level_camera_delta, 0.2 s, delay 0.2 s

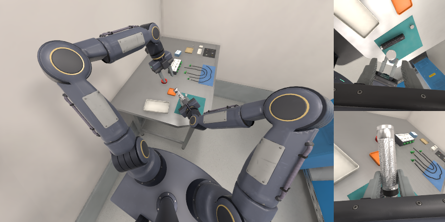R 107 549 450, -20 36 91, 76 -53 37, 29. L 5 411 498, 34 94 -3, 77 -27 57, 46. Camera 678, 0 83 55, 100 0 0

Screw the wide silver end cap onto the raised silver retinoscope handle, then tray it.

R458505508471485486489 L448501511507468513500
